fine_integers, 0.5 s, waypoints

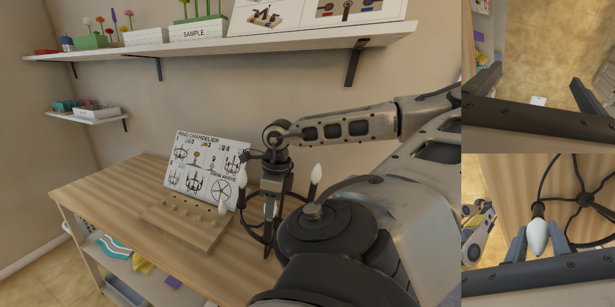R 171 -475 1052, 0 0 -100, 13 -99 0, 33. L 398 67 1328, 0 0 -100, 0 100 0, 110. Base. Head -62 24. Camera 83 -81 1387, 43 -81 -41, -88 -47 0
17142,-47515,105182,-31345,-2043,-22,3332,39764,6662,132750,-15,31412,-10,11000,0,0,0,-10826,4182

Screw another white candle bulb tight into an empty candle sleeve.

17189,-47603,105083,-27498,15178,-14,2941,39789,6654,132737,-18,31414,-12,11000,-1,0,0,-10823,4182
